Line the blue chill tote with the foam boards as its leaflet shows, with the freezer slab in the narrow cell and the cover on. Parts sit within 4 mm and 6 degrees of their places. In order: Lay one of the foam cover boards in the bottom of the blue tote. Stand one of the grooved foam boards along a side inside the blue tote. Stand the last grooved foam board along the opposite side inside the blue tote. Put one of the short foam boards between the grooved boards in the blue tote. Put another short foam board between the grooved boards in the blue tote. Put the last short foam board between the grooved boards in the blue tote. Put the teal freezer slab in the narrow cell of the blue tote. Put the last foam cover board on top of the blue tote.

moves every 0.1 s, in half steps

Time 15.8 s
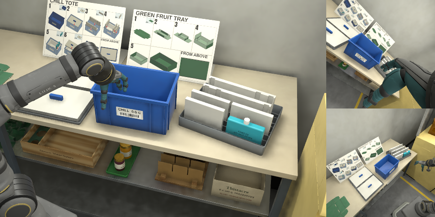C540 R470668457500600500542500591080t513490603i518589604m503589605e398649396

R502500501
R502494501
R502480501e500482500
R502462501e502464501
R502444501e502450501
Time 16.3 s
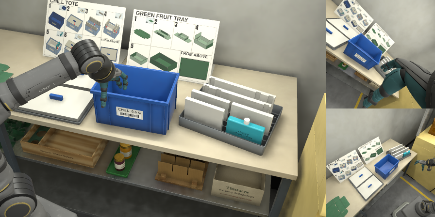C540 R470665457500600500542500591080t513490603i518589604m503589605e398647396

R502438501e503446502
R502440501e502446501
R502446501e500446500
R502458501e497446498
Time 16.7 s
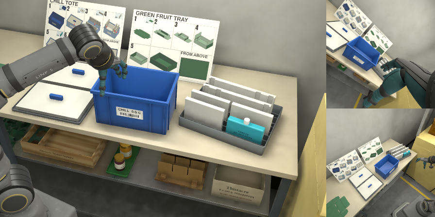C540 R470655457500600500542500591080t513490603i518589604m503589605e398638397

Re495462497
hold
hold
R502498501
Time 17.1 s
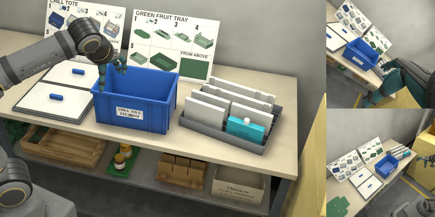C540 R470652457500600500542500591080t513490603i518589604m503589605e398633396

hold
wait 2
B504500503
B515501509
B530502518
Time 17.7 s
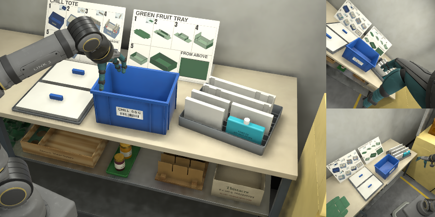C540 R469651459500600500541500591080t513490603i518589604m503589605e399633398

B543502526
B553503532
B559504535
B560504535
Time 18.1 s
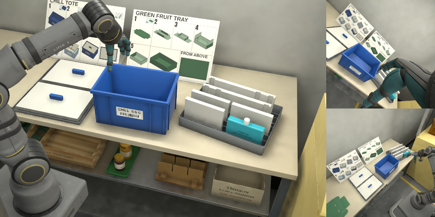C540 R471652485500600500533500594080t513490603i518589604m503589605e405633418

B556503534
B549503530
B538502523
B524501514
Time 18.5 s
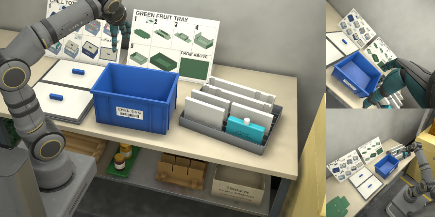C540 R469652511500600500525500597080t513490603i518589604m503589605e410633438

hold
hold
hold
hold
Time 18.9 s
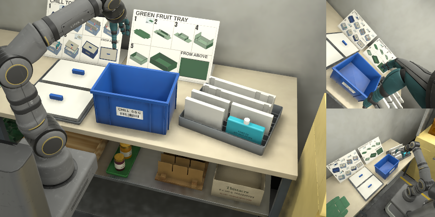C540 R469652513500600500524500597080t513490603i518589604m503589605e410633440

hold
hold
hold
R483512513t500503501i500497501m500496500
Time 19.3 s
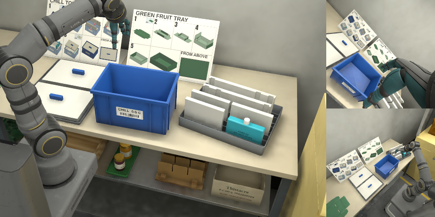C540 R469652513500600500524500597080t513490603i518589604m503589605e410633440

R460528527497500501500t500509501i500491501m500491500
R429550548495500501500t500512501i500489501m500488500
R406566562493500503500t500512500i500488500m500488500
R391576572492500502500t500511500i500490500m500488500
